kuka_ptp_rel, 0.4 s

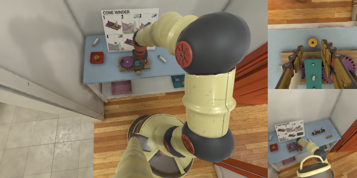R joints -32 7 29 99 0 45 11, 468 273 82, -1 -1 -100, -35 94 0, 43. Torso joints 41. Camera 29 207 786, 35 8 -93, 23 -97 0

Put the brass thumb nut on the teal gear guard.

PTP_REL {A1 -0.06, A2 2.19, A3 2.17, A4 0.01, A5 0.00, A6 -4.41, A7 0.07}
GRIP(39.9)
